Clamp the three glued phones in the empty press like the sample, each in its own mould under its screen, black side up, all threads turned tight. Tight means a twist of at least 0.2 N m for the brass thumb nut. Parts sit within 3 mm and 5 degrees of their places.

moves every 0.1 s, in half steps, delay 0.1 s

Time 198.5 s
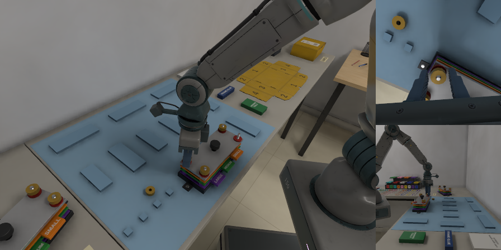C539 R508615356500600500497500600034e567495334

R499500498500374500500
R500500500500374500500
R500498500500372500500
R500498500500372500500e506500519
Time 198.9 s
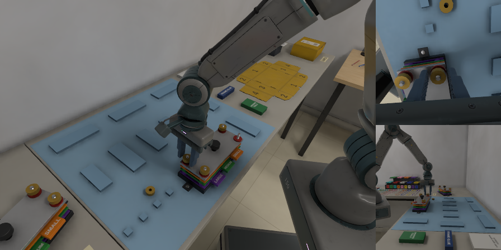C539 R508615356500600500421500561034e568494340

R500500500500374500500
R502500499500374500500
R501500502500372500500
R501500502500380500500
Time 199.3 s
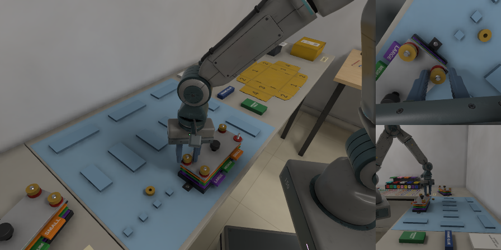C539 R508615356500600500406500465034e570494346

R500500500500424500500
R499500498500470500500
hold
R500500500
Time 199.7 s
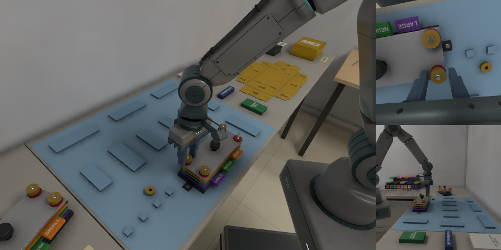C539 R508615356500600500432500427034e570495348

R501500502500502500479
R501500502500516500500
R500500500500536500500
R500500500500572500500
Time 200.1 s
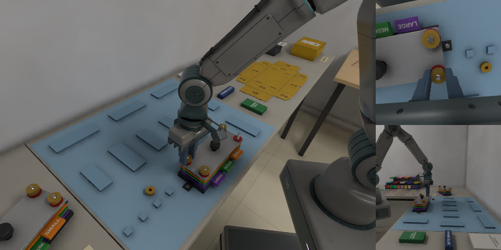C539 R508615356500600500429500430023e570495348

R500500500500606500500
R500500500500624500500
R500500500500626500500
R500500500500626500500
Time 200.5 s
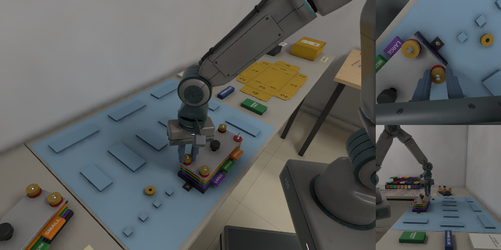C539 R508615356500600500401500488023e569494344

R500500500500626500500
R500500500500628500500
R500500500500628500500
R500500500500628500500
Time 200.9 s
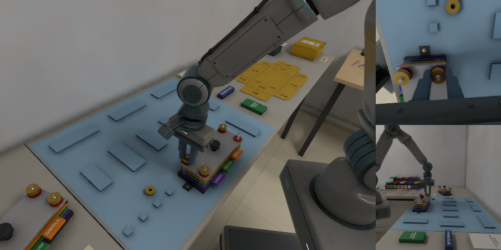C539 R508615356500600500428500570023e568494339

R500500500500626500500
R500500500500626500500e491504465
R501500502500626500500
R501500502500628500500
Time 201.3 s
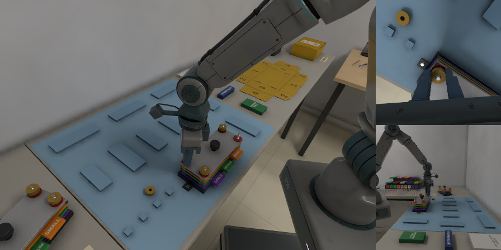C539 R508615356500600500510500600023e567495333

R501500502500628500500
R501500502500628500500
R501500502500626500500
R501500502500626500500
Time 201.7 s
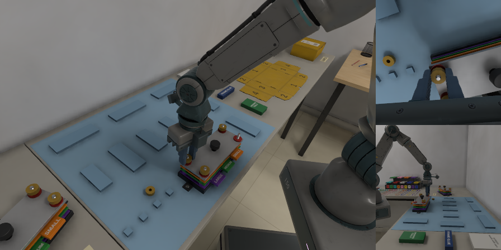C539 R508615356500600500590500544023e565496325

R501500502500628500500
R501500502500628500500
R501500502500626500500e485518452
R501500502500626500500
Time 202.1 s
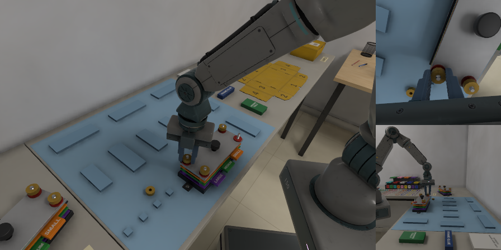C539 R508615356500600500595500468023e563498319

R501500502500628500500
R501500502500628500500
R501500502500626500500
R501500502500626500500
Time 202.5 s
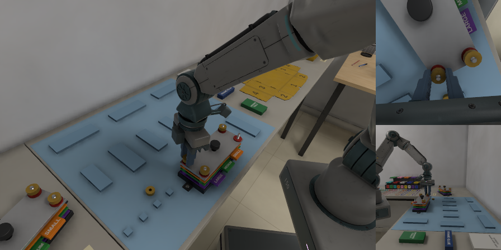C539 R508616356500600500534500406023e560502309

R501500502500618500500
R501500502500578500500
hold
hold
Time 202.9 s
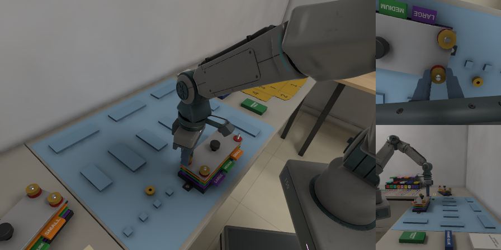C539 R508616355500600500458499409023e557508300

hold
R501500502500548500500
R501500502500586500500e476550444
R501500502502572499500
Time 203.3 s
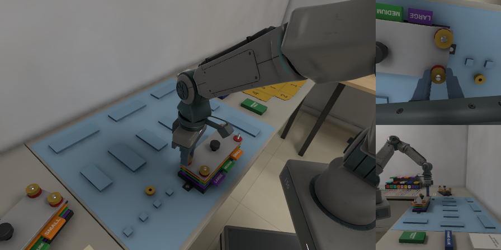C539 R508616355499600499440499420023e555512296

R501500502502532499500
hold
hold
R501500502500480500511
